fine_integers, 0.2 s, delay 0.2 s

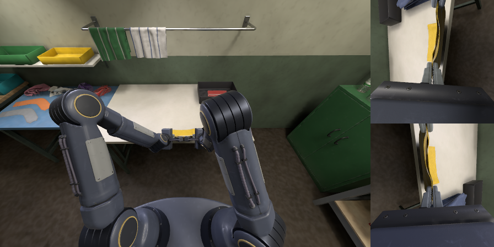R 517 -58 950, 66 24 -71, 73 0 68, 3. L 516 78 950, 67 -21 -72, -73 -1 -68, 3. Base. Head 0 49. Camera 51 1 1604, 66 0 -75, 0 -100 0
51748,-5821,94957,17577,19428,9476,276,51612,7808,94973,-17723,19107,-9203,268,0,0,0,-11,8513

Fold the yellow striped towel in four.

50710,-5988,99587,18769,20345,8359,380,50518,7688,99520,-19011,19990,-8053,376,-5,-18,4,12,8507
